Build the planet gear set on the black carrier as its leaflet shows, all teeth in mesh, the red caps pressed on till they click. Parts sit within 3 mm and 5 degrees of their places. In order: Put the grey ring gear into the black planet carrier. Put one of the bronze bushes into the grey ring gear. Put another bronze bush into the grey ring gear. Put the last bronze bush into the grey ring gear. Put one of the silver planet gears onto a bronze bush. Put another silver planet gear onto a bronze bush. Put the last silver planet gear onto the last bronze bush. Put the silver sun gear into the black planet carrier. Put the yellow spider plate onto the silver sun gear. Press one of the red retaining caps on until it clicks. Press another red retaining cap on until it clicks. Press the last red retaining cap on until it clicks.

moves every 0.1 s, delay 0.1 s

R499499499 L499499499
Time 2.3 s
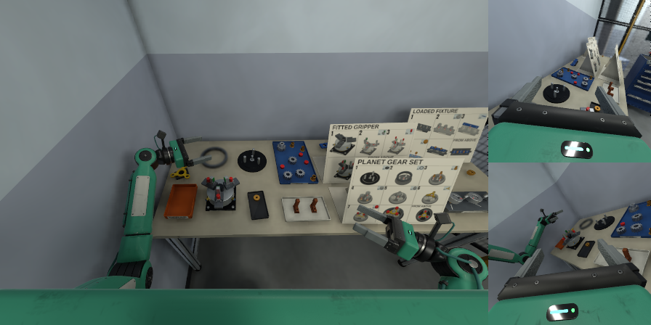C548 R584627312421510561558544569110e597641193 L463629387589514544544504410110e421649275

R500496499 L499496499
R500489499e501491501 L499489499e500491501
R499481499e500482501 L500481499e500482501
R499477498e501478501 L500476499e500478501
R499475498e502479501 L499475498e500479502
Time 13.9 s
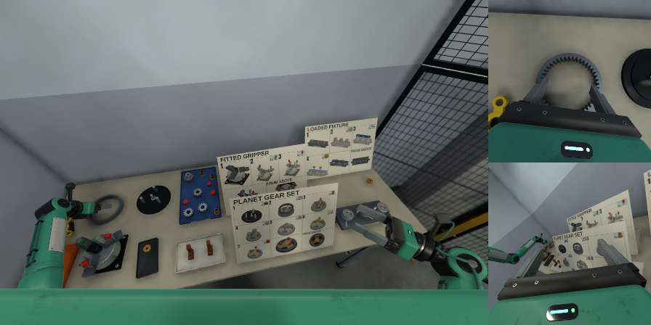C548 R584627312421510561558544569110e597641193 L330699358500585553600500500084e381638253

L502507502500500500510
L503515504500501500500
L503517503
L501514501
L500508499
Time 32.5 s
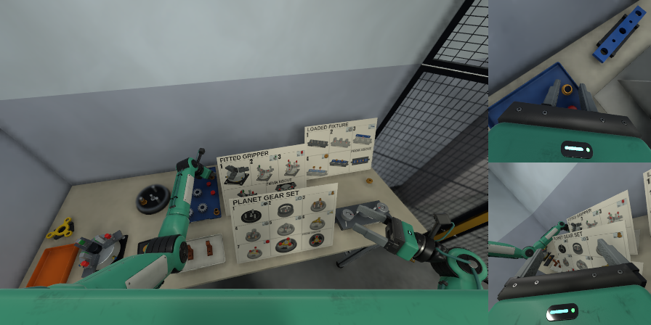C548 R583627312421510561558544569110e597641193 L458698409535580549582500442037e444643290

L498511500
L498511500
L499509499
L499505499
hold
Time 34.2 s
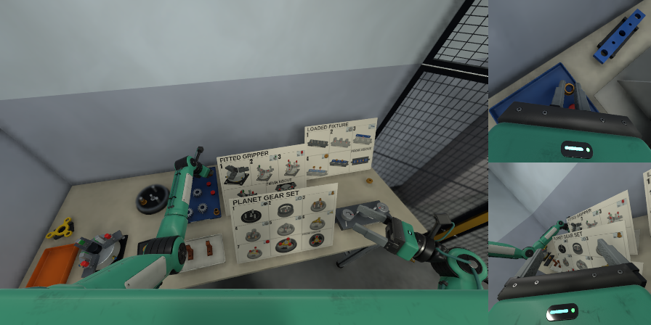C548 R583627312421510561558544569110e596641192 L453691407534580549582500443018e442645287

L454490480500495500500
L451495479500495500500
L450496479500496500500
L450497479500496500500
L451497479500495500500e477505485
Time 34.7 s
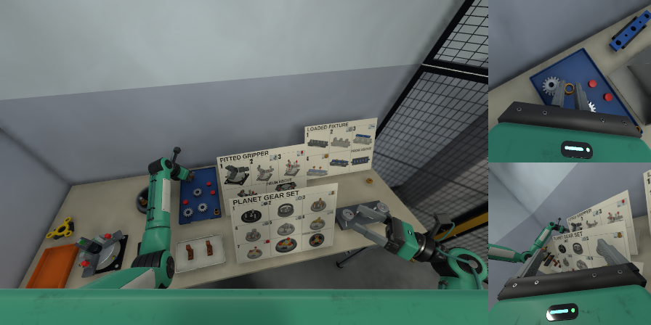C548 R583627312421510561558544569110e597641193 L428686397530580552587500450018e432649278

L452497479500495500500e476504485
L450496478500495500500
L450496479500495499500
L451497478500496500500
L452496479500496500500
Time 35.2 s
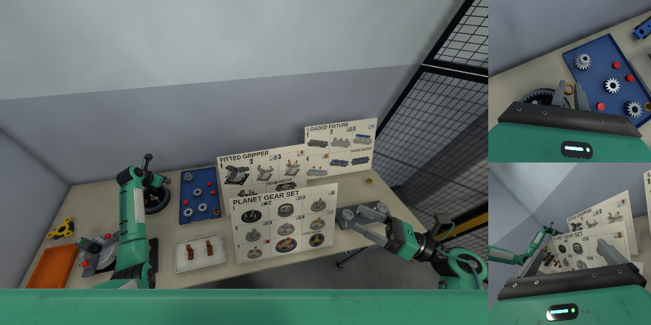C548 R584627312421510561558544569110e597641193 L398684385525580555591500459018e420651270

L454498479500495500500
L464505484
L478512490500498500500
L490509495
L498503498
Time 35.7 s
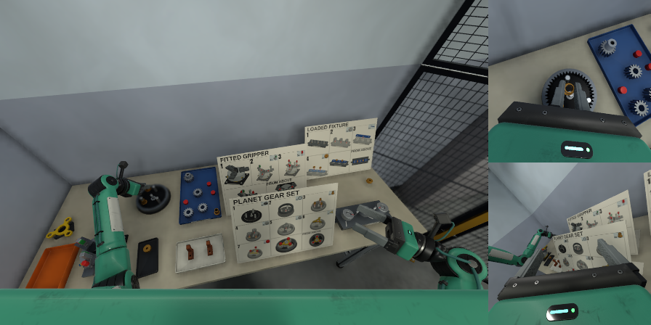C548 R584627312421510561558543569110e597641193 L382687378522580556593499464018e414651266

hold
hold
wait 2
L501499500
hold
L501499499
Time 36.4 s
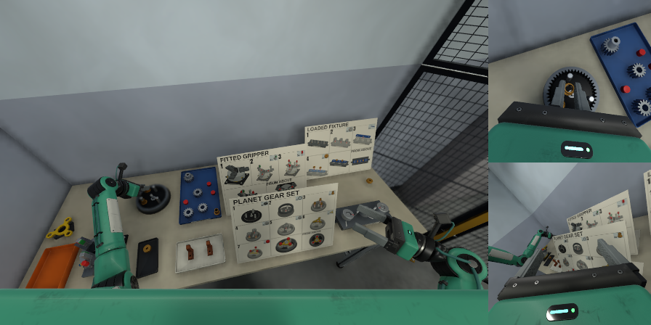C548 R584627312421510561558544569110e597641193 L382687378522580556593500464018e414651266

hold
hold
hold
L503500509
L507501518
L507503518
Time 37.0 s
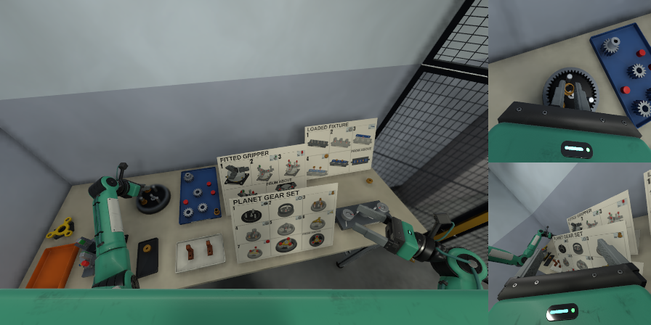C548 R584627312421510561558543569110e597641193 L383688381522580556593500464018e415650270

L505505513
L503506507
L501507501
hold
hold
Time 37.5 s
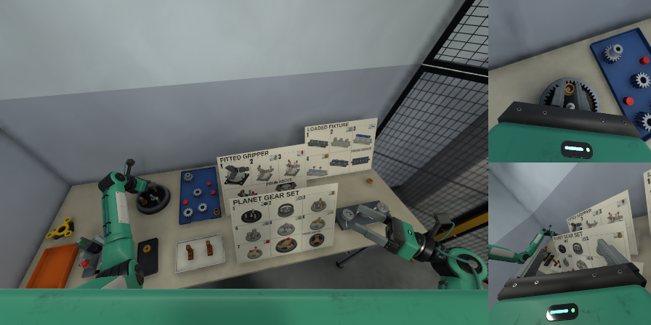C548 R584627312421510561558544569110e597641193 L385691386522580556593500464018e415649273

L500500499
hold
L500500499
L500506499e497499499
L500514499
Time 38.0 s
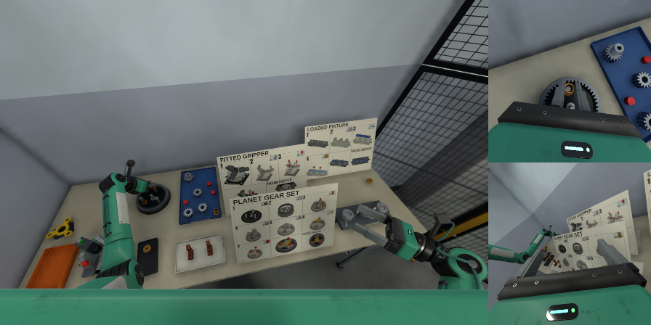C548 R584627312421510561558544569110e597641193 L385692386522580556593500464018e415649272

L500518499
L500517499
L500513499
L500509499
L500504499
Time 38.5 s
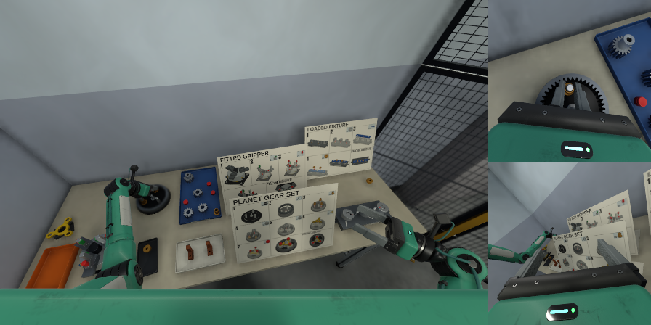C548 R584627312421510561558544569110e597641193 L385701386522580556593499464018e415649273

hold
hold
hold
L500499499500500500500
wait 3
L500500499500500500510
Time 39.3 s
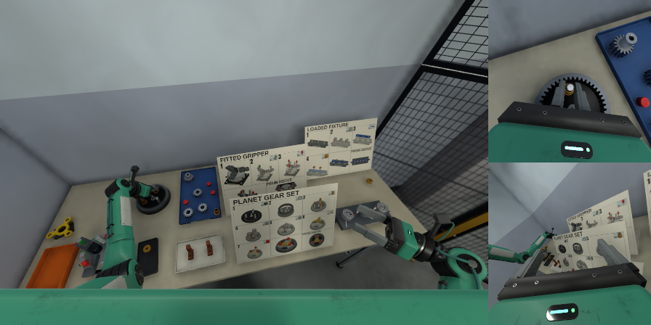C548 R584627312421510561558544569110e597641193 L385701386522580556593500464018e415649273

L500500499500500500507
hold
hold
hold
hold
L501484498
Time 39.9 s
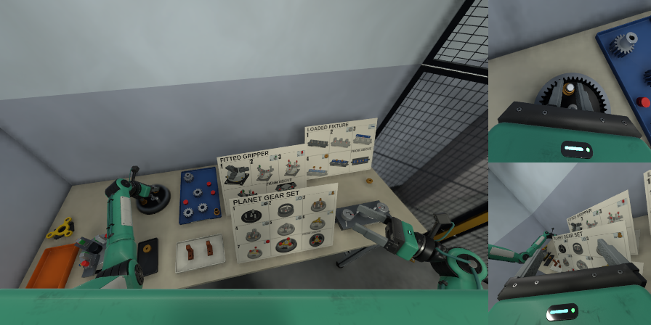C548 R584627312421510561558544569110e597641193 L386701386522580556593500464025e415649273

L505469497
L519468492500502500500
L536475486499504500503
L547485483499505500500
L552496482500506501504
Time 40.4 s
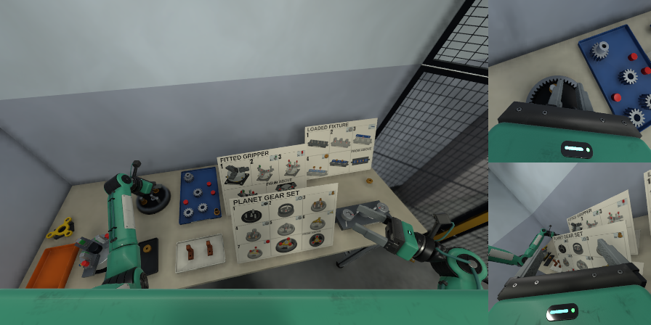C548 R584627312421510561558544569110e597641193 L399688381524580554592500460028e422652266

L554501481500507500500e523509477
L553502480499507500500e521507478
L553502480499507500500e523506479
L552501480500506500503e524505480
L553501480500506500500
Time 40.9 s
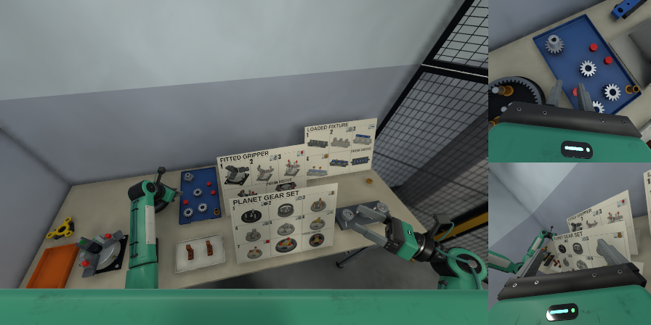C548 R584627312421510561558544569110e597641193 L431689369530581550585501448033e435657254

L553502480499507500500
L552501481499507500500
L552501481499507500504e522501483
L552501480499506500500e521500483
L550502481500506500500e521499483
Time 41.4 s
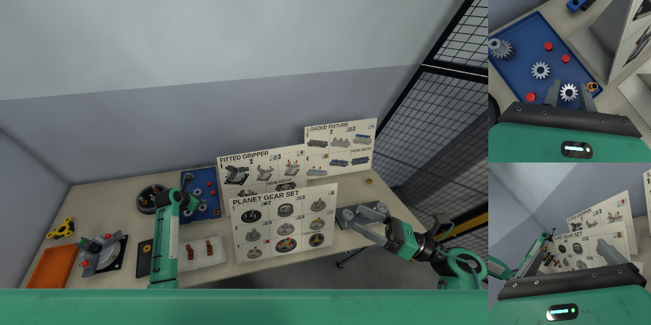C548 R583627312421510561558544569110e597641193 L457690359535582545579500439037e448657244

L538507485500505499500
L526512489500503499500
L512509495
L502503498
hold
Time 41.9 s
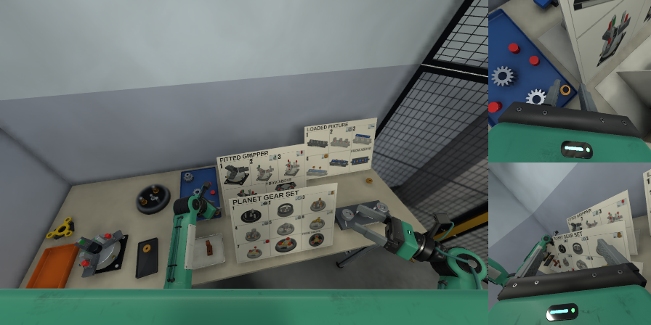C548 R583627312421510561558544569110e597641193 L470694355537582544576500435037e454657239

hold
hold
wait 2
L498499500
hold
hold
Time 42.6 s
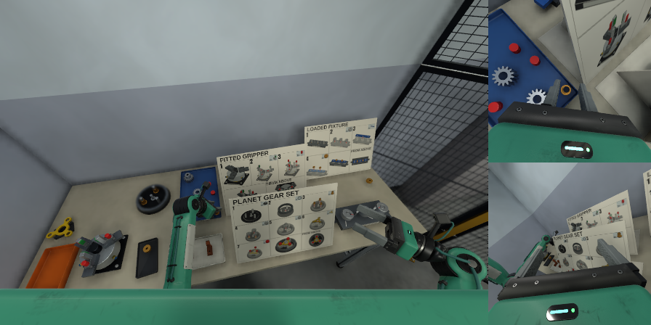C548 R583627312421510561558544569110e597641193 L469694355537582544576500435037e454657239

hold
L498510499500500500495
L497520500
L497521501
L498517501
L499510499
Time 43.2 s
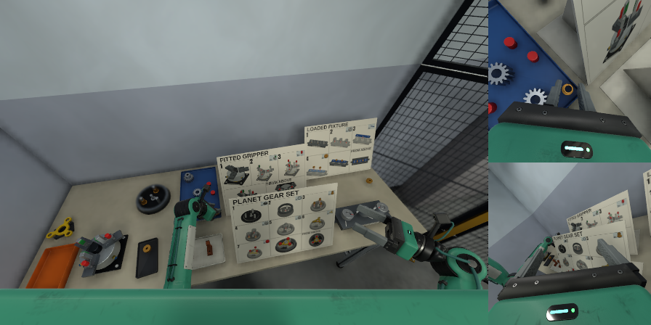C548 R583627312421510561558544569110e597641193 L469702356537582544576500435032e453657239

hold
hold
L499499499500500500468
hold
hold
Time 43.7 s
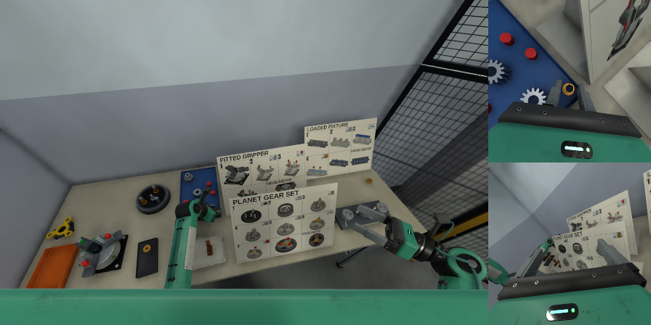C548 R583627312421510561558544569110e597641193 L469703356537582544576500435019e453657239

hold
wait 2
L497484499e497500501
L491469500500499500500e496500502
L475469501500497500500e490501504
L458476502500496500500
